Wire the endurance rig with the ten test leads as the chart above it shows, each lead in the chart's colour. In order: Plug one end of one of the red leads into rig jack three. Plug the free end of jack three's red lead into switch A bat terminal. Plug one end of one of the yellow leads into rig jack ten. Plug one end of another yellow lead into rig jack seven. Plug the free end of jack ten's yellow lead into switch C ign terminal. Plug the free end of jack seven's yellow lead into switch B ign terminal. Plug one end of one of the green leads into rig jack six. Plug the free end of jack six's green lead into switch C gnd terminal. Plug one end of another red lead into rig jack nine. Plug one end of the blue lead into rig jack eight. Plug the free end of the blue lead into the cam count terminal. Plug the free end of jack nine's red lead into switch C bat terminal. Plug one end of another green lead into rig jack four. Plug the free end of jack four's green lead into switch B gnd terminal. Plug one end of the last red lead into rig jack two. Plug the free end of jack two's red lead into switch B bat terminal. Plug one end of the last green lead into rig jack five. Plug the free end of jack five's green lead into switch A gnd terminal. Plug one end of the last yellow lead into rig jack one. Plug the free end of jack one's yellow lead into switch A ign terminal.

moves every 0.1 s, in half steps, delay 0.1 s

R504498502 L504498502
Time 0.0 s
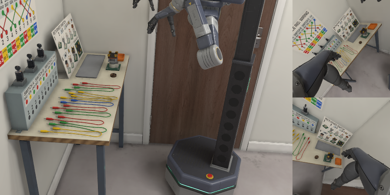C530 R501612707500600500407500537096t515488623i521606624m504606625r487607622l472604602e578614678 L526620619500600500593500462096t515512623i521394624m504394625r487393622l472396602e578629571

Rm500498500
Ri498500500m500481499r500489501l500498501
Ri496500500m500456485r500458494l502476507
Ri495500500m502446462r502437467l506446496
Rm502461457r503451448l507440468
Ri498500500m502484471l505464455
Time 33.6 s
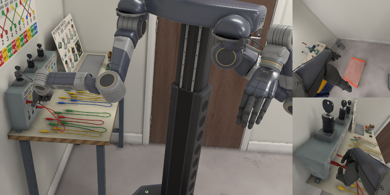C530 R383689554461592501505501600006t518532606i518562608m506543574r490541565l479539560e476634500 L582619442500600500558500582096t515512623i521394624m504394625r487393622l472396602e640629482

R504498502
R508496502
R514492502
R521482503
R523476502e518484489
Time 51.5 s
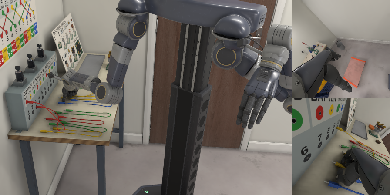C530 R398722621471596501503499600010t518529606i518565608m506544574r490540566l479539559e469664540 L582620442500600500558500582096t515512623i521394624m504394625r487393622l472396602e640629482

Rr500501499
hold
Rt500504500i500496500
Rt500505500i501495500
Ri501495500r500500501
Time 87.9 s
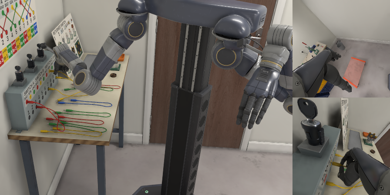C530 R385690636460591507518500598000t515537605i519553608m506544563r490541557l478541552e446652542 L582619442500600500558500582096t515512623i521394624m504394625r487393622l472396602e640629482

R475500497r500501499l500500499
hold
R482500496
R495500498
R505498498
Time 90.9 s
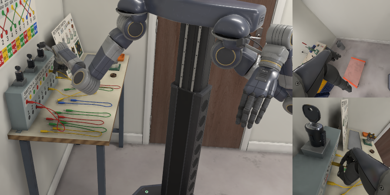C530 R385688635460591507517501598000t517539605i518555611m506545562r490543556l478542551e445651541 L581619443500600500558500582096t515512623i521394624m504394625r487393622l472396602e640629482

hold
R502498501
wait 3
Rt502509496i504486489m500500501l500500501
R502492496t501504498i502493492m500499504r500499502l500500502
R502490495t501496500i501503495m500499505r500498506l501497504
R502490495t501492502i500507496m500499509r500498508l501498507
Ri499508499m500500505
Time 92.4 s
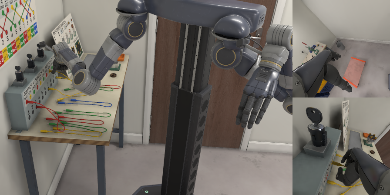C530 R385688634460591505513500599007t518531606i518563608m506543573r490541566l478539559e446652541 L581619442500600500558500582096t515512623i521394624m504394625r487393622l472396602e640629482

R503508508499488502500
R501508507499488502500
R501506507502490501500
R501502503502494501500
R502500501500498500500
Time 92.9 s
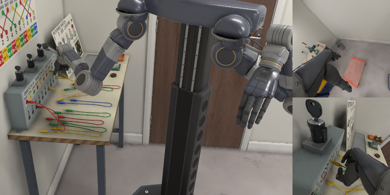C530 R385690636459591502504500600007t518531606i518563608m506543574r490541566l478539559e448654543 L581619442500600500558500582096t515512623i521394624m504394625r487393622l472396602e640629482

hold
hold
Rt500505500i501495500
hold
Ri500495500
Ri500495500
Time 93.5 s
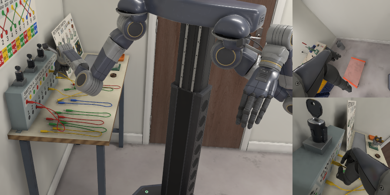C530 R385690636459591502504500600000t518535606i519558608m506543574r490541566l478539559e448654543 L581619442500600500558500582096t515512623i521394624m504394625r487393622l472396602e640629482

Ri500495500
Rt500502500i501495500
Rt500503500i500500499
Rt500502498i501497497m500500499
Rt500506496i501493496m500500497r500500497l501500498
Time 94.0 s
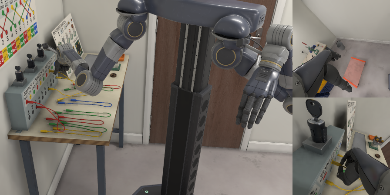C530 R385690636459591502504500600000t518537607i519556608m506543574r490541566l478539559e448654543 L581619442500600500558500582096t515512623i521394624m504394625r487393622l472396602e640629482

Rt501507495i502490495
Rt501505497i501493497m500500497r500500497l501501497
Rt501504498i501495497m500500497r500500497
Ri500495498m500500497l500500498
Rm500500497r500500497l500500498
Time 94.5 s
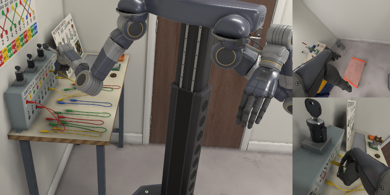C530 R385690636459591502504500600000t518537605i519553608m506543569r490541561l479540556e448654543 L581619442500600500558500582096t515512623i521394624m504394625r487393622l472396602e640629482

Rt500505498i501494497m500500497l500500498
R499500502500506500500m500500497r500501497l500501498
R498500499498520499500t501507497i502493496m500500497l500501498
R495500498500526500500t501508496i502492495r500501498l500501498
R488500497t501509496i501491495m500501498r500501498l500501498
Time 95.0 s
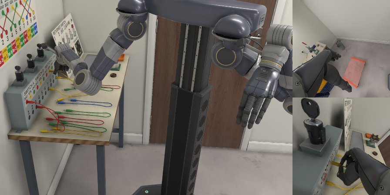C530 R386690636460591506516500599000t518537606i521553608m506543564r490541558l478541552e446652541 L582619442500600500558500582096t515512623i521394624m504394625r487393622l472396602e640629482

R481498498t501510495i500490494
R475496497i499489493m500501499r499501499
R476496495t501510495m500501499
R477498496
R484498497
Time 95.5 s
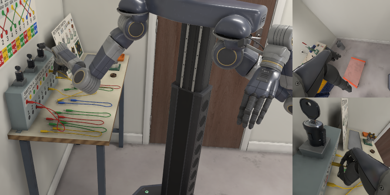C530 R385690636460591507518500598000t516538605i519553608m506545563r490542556l478542551e445651542 L582619442500600500558500582096t515512623i521394624m504394625r487393622l472396602e640629482

R495498498
R503500499
R503500499500500500500
hold
hold
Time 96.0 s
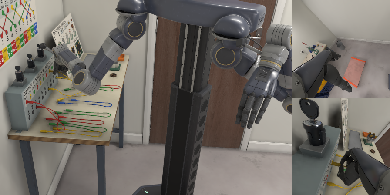C530 R385690636459591507518500598000t517538606i520553608m506545563r490542556l478542551e446652541 L581619443500600500558500582096t515512623i521394624m504394625r487393622l472396602e640629482

Rt502510495
Rt502508496i501492495m500499502r500500501l501499501
Rt501501499i500500498m500499507r500499504l501498503
Rt501495501i499507499m500499507r500498508l501497505
R500500500t501494502i499508500r500499505l501498506
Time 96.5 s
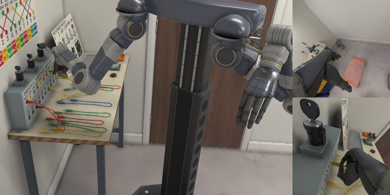C530 R385690635459591507518500598000t517537605i519556607m506544568r490541560l479540554e446652541 L581619442500600500558500582096t515512623i521394624m504394625r487393622l472396602e640629482

Rt501494501i499507500m500500502l500499504
Rt500498500i499503501m500500502r500500502l500500503
Rm500500502
Rm500500502r500500502
Rm500500502r500500502
R504498502m500500502
R510496502m500500502
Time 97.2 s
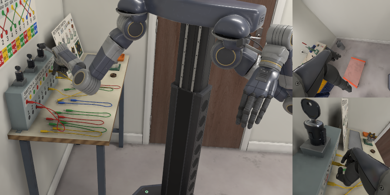C530 R385690635459591507518500598006t518532606i518562608m507544573r490541566l479539559e446652541 L581619442500600500558500582096t515512623i521394624m504394625r487393622l472396602e640629482

R514494502
R520484500
R526474501
R520480500
hold
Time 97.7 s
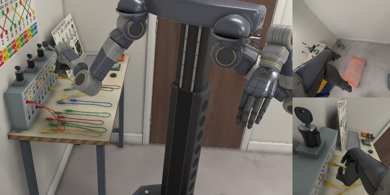C530 R389686635459591507518500598006t518532606i518562608m507543574r490541566l479539559e447653540 L581619442500600500558500582096t515512623i521394624m504394625r487393622l472396602e640629482

hold
hold
hold
R515494496500496500500t500502500i501497500e506502492
R528492486500490500500t500505500i501494500
R527508466499480497500
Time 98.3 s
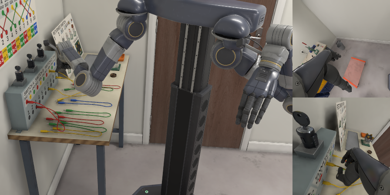C530 R392685634459591506515500599004t518533606i518561608m507543574r490541566l479539559e450654538 L581619442500600500558500582096t515512623i521394624m504394625r487393622l472396602e640629482

R521528450499470497500i500494500
R513542449501466498500i501494500
R509550456501466498500t500501500i501495499
R508558464499466497500t500502500
R507564470499466497500t500504500
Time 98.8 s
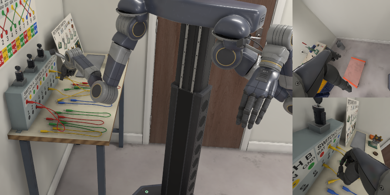C530 R396695621461592496487499599000t518538607i519552608m507544574r490541566l479539559e471664539 L581619442500600500558500582096t515512623i521394624m504394625r487393622l472396602e640629482

R505566476499466497500t500504500
R505566480499466497500t500502500
R502558490501466498500t500502498i500497498m500500499r500500499l500500499
R499548497501466498500m500500497r500500497l500501498
R500536500499466497500l501500497
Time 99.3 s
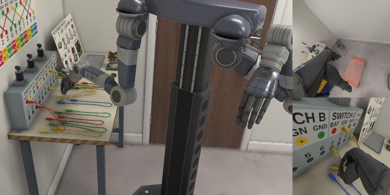C530 R397712615467593485456499590000t517540606i519552608m507544574r490541566l478539559e487670552 L582619442500600500558500582096t515512623i521394624m504394625r487393622l472396602e640629482

R501522503499470497500m500500497r500500497l501500497
R501510503500482500500m500500497r500500497l500501498
Rr500501498
R500500500500498500500m500500498
hold
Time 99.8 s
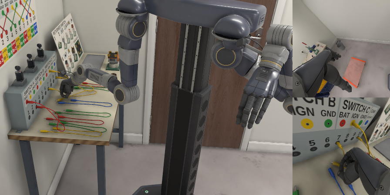C530 R397716615471593479440500580000t517540606i519551607m507544569r490541561l478540555e487670554 L581619442500600500558500582096t515512623i521394624m504394625r487393622l472396602e640629482

hold
R504508506
R505514509500498500500t500499500i500501500m500500501r500500501
R498518510498496499500t500494501i499507500m500500502r500499503l500500502
R488516512500496500500t500492501i498511501r500498504
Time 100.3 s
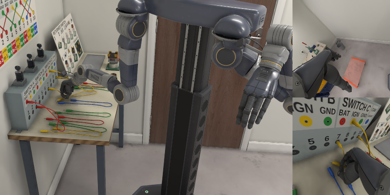C530 R398718616472593478439500579000t517539606i519552607m507544569r490541562l478540556e484670553 L582619442500600500558500582096t515512623i521394624m504394625r487393622l472396602e640629482

R489516510m499500502r500499503
R494516504500498500500t500497499i499506500m499500502r500500502l500500502
R499514502m500500502
R500512500t500499500i500502500m500500502
Ri500501500m500500502l501499501
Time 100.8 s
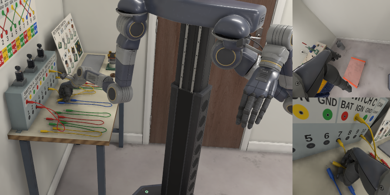C530 R396722617472593478438500578006t517532606i518563607m506544572r490540566l478540559e480669552 L582619442500600500558500582096t515512623i521394624m504394625r487393622l472396602e640629482

Rm500500502
Rt500499501
hold
Rt500503501i500497501
Rt500504501i500496501
Ri500495500
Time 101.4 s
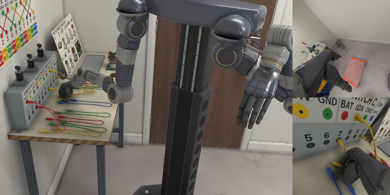C530 R396722617472593478438500578003t518534606i518561608m506544574r490540566l479539560e480669552 L582620442500600500558500582096t515512623i521394624m504394625r487393622l472396602e640629482

Ri501495500
Ri501495500
Rt499501500i500495500
Rt499502500i500495500
Rt500500499i500498499
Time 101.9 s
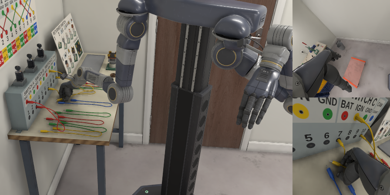C530 R396722617472593478438500578000t518536606i519555608m506544574r490540566l479539560e480669552 L582619442500600500558500582096t515512623i521394624m504394625r487393622l472396602e640629482

Rt500503498i501496498m500500498r500500498l500500499
R502508501t500506497i501494496m500500497r500500497l500500497
Rm500500497r500500497l501500497
Rm500500497r500500497
Ri501495498m500500497r500500497l501501498
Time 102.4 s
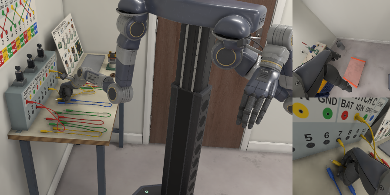C530 R396722617472593478438500578000t518536605i519554607m507544571r490540563l479539557e480669552 L582620442500600500558500582096t515512623i521394624m504394625r487393622l472396602e640629482

Rm500500497r500500497l500500498
hold
R499504502t500507497i501494497m500500497r500501497l500500498
R499490502t501510495i502491495m500500497l500501498
R500474500m500500497r500501498l500501498
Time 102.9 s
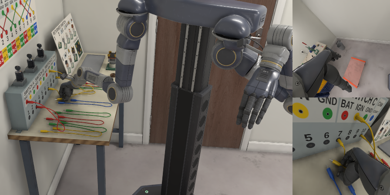C530 R396721617472593478438500578000t518537606i519553607m507544566r490541558l479540553e480669552 L582619442500600500558500582096t515512623i521394624m504394625r487393622l472396602e640629482

R500460500499510502500t501509496i502492496m500501497r500501498l500501498
R502454501499520502500t500505498i501495498e509498489
R503452499499522502500t500504498i499496498r499501499l500501499e505496485
R500454496499524502500r499501499e500496480
R499458488499524502500t501505498r500502499e496494474
